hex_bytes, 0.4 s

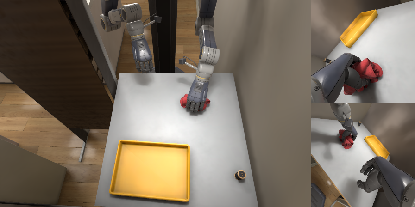R -78 678 597, 0 100 0, 29 0 -96, 24, tips 15 27 124, 21 66 125, 4 66 126, -13 67 121, -28 68 109. L 122 777 445, 0 100 0, 39 0 92, 28, tips 15 -24 125, 21 -68 125, 4 -68 125, -12 -68 122, -28 -69 109. Base. Camera 794, -5 86 50, 100 6 0

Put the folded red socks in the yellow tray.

800800800800800800BF38008008008008008008008008008008008008008008008047DE7A0800800800BBF80D7EE7F4800800800800800800800800800800800800800800800
